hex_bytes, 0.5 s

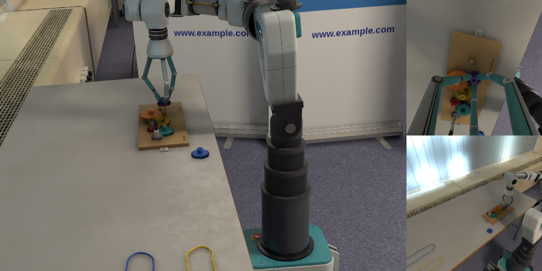R -163 650 1694, 0 100 -1, 98 0 -19, 12, tips 0 -13 199, 10 6 199, -11 6 199. Base. Camera 720, -2 42 91, 100 5 0

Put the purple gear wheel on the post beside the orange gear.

7FF8018E2800800800FFF80080080080D7F2800800800800800800800
